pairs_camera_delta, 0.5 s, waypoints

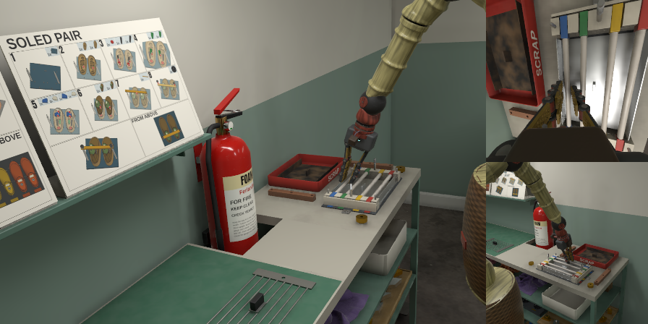R 360 51 1608, -17 87 47, 84 38 -40, 18. Base. Camera 645, -9 -94 -32

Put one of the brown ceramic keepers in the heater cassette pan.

position x=+33 y=-54 z=+39 rotation rx=-3.6 ry=-19.8 rz=-11.7 grip=+20 | base forward=+0 left=+0 turn_left=+0.0
